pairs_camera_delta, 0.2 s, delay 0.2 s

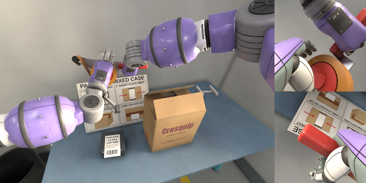R -34 -148 617, -17 -60 78, -14 80 58, 0, tips 22 31 123, 20 32 97, 5 34 70, -9 34 70. L -134 -89 546, -24 -23 94, -30 94 15, 96, tips 14 31 111, 21 -122 115, 4 -122 116, -12 -121 112. Base. Head -15 38. Camera 681, 0 -79 -62

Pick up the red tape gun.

R: position x=+0 y=-1 z=-1 rotation rx=-0.5 ry=-0.4 rz=+0.5 thumb thumb_x=+0 thumb_y=+13 thumb_z=-3 index index_x=+0 index_y=-6 index_z=-7 middle middle_x=+0 middle_y=+1 middle_z=-1 ring ring_x=+0 ring_y=-1 ring_z=-2 | L: position x=-14 y=+13 z=-45 thumb thumb_x=+1 thumb_y=-3 thumb_z=+3 index index_x=+0 index_y=+0 index_z=+0 middle middle_x=+0 middle_y=+1 middle_z=+0 ring ring_x=+0 ring_y=+0 ring_z=-1
